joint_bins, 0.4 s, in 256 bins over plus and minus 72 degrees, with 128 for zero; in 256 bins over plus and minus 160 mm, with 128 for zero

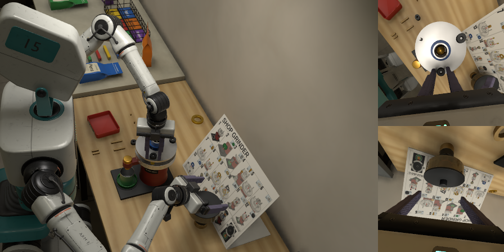R joints 60 55 -70 115 -147 46 -130, 603 -155 174, 78 34 -53, -40 92 1, 128. L joints 136 2 -133 97 -38 58 138, 417 18 207, 0 0 -100, 98 -21 0, 34. Torso joints 311. Base. Camera 171 -1042 1434, 23 68 -70, 97 -21 12

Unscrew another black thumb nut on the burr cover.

128 128 128 128 128 128 128 255 117 137 142 128 109 138 63 67 128 128 128 128
